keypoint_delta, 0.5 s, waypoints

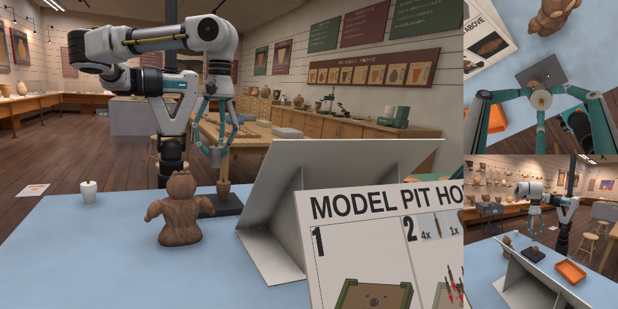R -30 178 693, 1 100 0, -76 1 65, 36, tips 0 -24 198, 22 13 199, -20 12 199. Base. Camera 349, 2 26 97, 100 -6 0

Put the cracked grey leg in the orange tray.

R518502505486500508507499490t500512497i485490495m515492495 B504585582
